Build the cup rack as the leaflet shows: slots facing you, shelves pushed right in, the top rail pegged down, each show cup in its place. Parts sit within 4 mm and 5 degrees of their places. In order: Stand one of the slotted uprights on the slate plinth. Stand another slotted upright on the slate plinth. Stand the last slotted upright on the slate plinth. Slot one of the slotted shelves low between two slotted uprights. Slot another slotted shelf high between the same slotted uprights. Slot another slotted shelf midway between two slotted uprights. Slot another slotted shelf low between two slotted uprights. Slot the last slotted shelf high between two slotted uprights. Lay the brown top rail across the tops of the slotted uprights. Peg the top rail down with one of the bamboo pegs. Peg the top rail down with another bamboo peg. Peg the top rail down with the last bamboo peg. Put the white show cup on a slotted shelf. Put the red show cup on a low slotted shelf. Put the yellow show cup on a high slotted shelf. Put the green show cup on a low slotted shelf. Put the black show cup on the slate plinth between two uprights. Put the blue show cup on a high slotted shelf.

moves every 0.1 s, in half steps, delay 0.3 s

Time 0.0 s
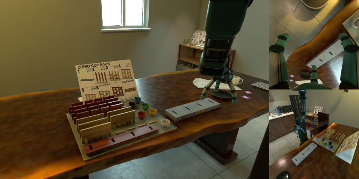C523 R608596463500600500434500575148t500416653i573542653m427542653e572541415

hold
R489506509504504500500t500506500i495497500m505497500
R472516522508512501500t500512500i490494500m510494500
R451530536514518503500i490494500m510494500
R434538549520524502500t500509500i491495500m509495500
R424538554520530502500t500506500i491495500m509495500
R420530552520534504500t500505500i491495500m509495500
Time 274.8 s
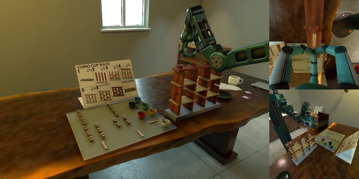C523 R575556504506600503498503400003t500488637i511507637m496502635e597545446

Rt500504497i493497495
hold
hold
R502506500
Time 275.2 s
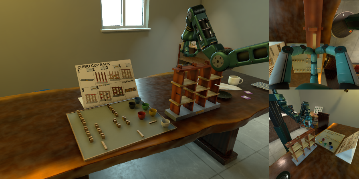C523 R576555504506600503497504400003t500488637i511507637m496502635e597545446

R502518502
R502526504
R502526504
R502518502
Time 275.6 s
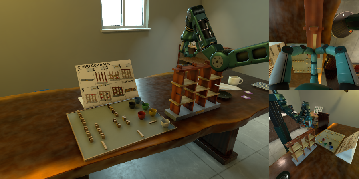C523 R576556504506600503497504400003t500487637i511506637m496502634e597546445

hold
R502500500
hold
hold
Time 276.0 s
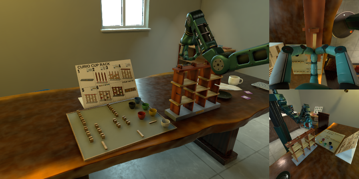C523 R576561505506600503497504400003t500487637i511506637m496502634e598548444

hold
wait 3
R498500498496498506500
R496502498495496510500t500503498i494498496m500500499
R496504498491496517500i494498496m499500500
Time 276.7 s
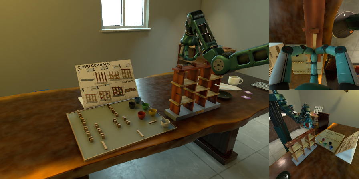C523 R576561505506600503497504400003t500487637i511506637m496502634e598548445

R496510498489496519500i494498496
R498522500493496515500i495498496
R498534500i495498497
R500536498i495498497
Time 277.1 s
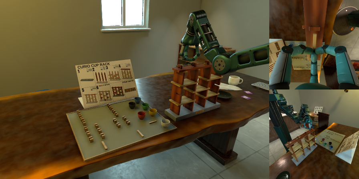C523 R575562504495600498500498400004t500487637i511506637m495503634e602549446

R500528498i495498497
R500516500t500502499i495498497
R502506502i495498497
R506502504i495498497m499500501
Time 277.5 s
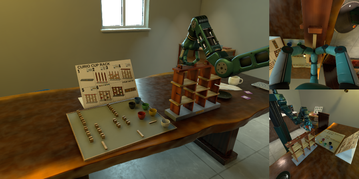C523 R575569504493600496501497400004t500487637i511506637m495503634e604553445

R508502505i495499497
R508500505i496499497
R508500503
hold
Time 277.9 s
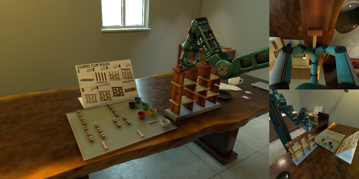C523 R576569505493600497501497400004t500487638i511506637m495503635e604554445

R502500500
hold
hold
hold
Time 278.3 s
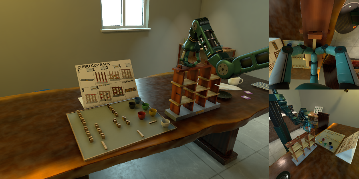C523 R577569506493600497501497400004t500487638i511506637m495503635e605554445

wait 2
Rt500501499i498499499
Rt500499500i499500500
Ri501501500m499501500
Rt500498500i502501500m498501500
Rt500497500i503502500m497502500
Rt500496500i504502500m492504501
